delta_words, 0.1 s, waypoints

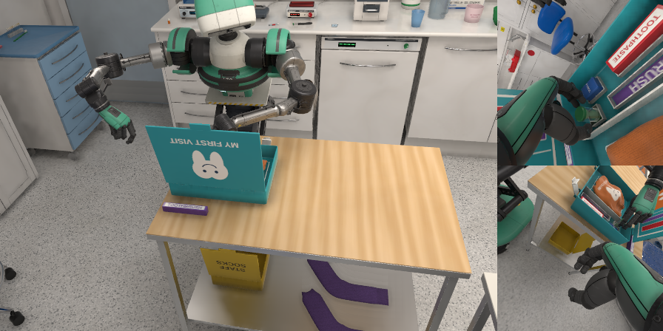R -518 831 1266, -18 98 4, 95 18 -24, 34, tips 15 23 124, 24 71 125, 7 72 126, -10 40 66, -21 39 60. L -229 885 1079, -8 95 -29, 98 2 -20, 38, tips 15 -21 124, 24 -73 126, 7 -74 125, -10 -40 66, -21 -39 59. Base. Camera 1739, -4 62 79, 100 6 0

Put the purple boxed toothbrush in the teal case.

R left 2 down 2 away 2 tipaway 0 close 1t500500500i500499500m500500500r500500499l501500499 L up 30 away 10 close 1t500500500i500499500m500500500r500500500l500500499 B500500500
